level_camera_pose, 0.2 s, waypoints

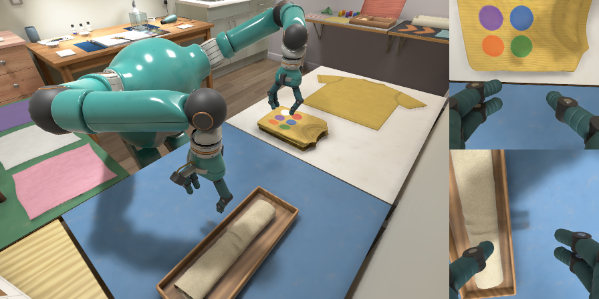R -46 440 375, -6 100 5, -75 -7 65, 69, tips 0 -44 146, 12 42 147, -12 43 147. L 205 430 770, 0 100 0, 71 0 -70, 50, tips 0 34 146, 12 -33 146, -12 -33 147. Base. Camera 576, -1 63 78, 100 1 0
R488610344494600505425493565069t500500500i500500500m500500500 L551608443500600500571500430050t500500500i500500500m500500500 B500500500

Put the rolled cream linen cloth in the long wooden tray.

R486608346494600506425492565070t500499500 Li500499500m500499500
